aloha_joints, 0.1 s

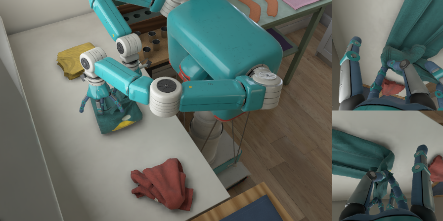R joints 111 49 -93 125 95 -58 39, 359 -62 913, 12 20 -97, 49 84 24, 0, tips 0 -6 122, 81 0 120, 0 7 123, -75 0 122. L joints 103 4 -77 55 -93 97 -49, 490 -62 907, 12 20 -97, -49 -84 -24, 0, tips 0 8 122, 75 0 122, 0 -5 125, -76 0 122. Torso joints 356. Base. Camera 645 654 1799, -32 -52 -79, -86 51 1
[1.802, 0.071, -1.338, 0.967, -1.630, 1.694, -0.855, 0.00, 0.000, 0.008, 0.122, 0.075, 0.000, 0.122, 0.000, -0.005, 0.125, -0.076, 0.000, 0.122, 1.933, 0.852, -1.625, 2.188, 1.662, -1.018, 0.676, 0.00, 0.000, -0.006, 0.122, 0.081, 0.000, 0.120, 0.000, 0.007, 0.123, -0.075, 0.000, 0.122, 0.356, 0.000, 0.000, 0.000]

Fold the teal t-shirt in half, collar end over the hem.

[1.814, 0.039, -1.339, 0.922, -1.629, 1.697, -0.867, 0.00, 0.000, -0.014, 0.105, 0.075, 0.000, 0.122, 0.000, 0.032, 0.092, -0.076, 0.000, 0.122, 1.925, 0.890, -1.625, 2.217, 1.649, -1.010, 0.672, 0.00, 0.000, 0.016, 0.106, 0.085, 0.000, 0.117, 0.000, -0.025, 0.095, -0.075, 0.000, 0.122, 0.356, 0.000, 0.000, 0.001]
